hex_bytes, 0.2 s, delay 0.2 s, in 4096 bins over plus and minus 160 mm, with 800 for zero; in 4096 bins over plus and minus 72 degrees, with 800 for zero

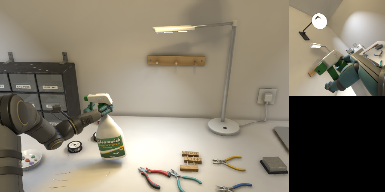R -170 430 886, 23 -8 97, 96 -17 -24, 52, tips 13 7 104, 16 70 105, 3 72 105. Camera 679, -1 41 91, 100 1 0

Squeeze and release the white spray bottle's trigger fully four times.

800800800800800800FFF81085C7C78007727C38007847E6
